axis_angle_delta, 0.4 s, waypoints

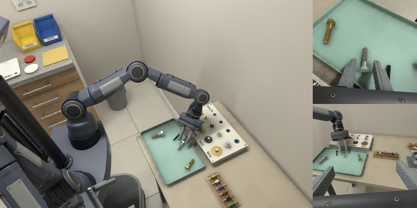R 296 -269 263, 80 49 -34, 54 -84 6, 110. L 544 52 34, -47 -53 -70, -75 66 0, 29. Base. Camera 471 -577 1023, -3 66 -75, 99 -8 -11

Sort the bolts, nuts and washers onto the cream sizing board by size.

right position: 0.0 0.0 0.0; rotation: -0.22 -0.98 0.04 0.1
left position: 0.0 -0.1 -1.3; rotation: 0.14 -0.73 0.67 0.1
base: 0.0 0.0 0.0
